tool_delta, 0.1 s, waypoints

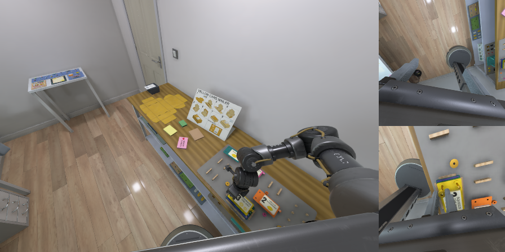R 230 721 209, 0 100 0, 76 0 65, 16. L -501 250 158, 0 100 0, 99 0 12, 110. Base. Head -7 46. Camera 820, 0 72 70, 100 0 0

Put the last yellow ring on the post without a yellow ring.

R500500504500500500494 L499499500 B500500500 E502500
